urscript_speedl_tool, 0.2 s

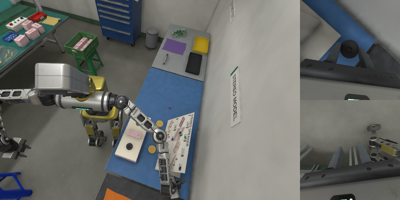R -706 978 191, 0 100 0, 7 0 100, 40. L 273 1078 14, 52 85 11, 21 0 -98, 49. Base. Camera 1932, 7 84 53, 100 -8 0

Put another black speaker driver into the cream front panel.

speedl(in_tool([0.000, 0.000, 0.000, 0.00, 0.00, 0.00]), a=5) # right
rq_move(162) # right
speedl(in_tool([0.005, 0.000, -0.005, 0.00, 0.00, 0.00]), a=5) # left
rq_move(174) # left
set_base([0.000, 0.000, 0.00])
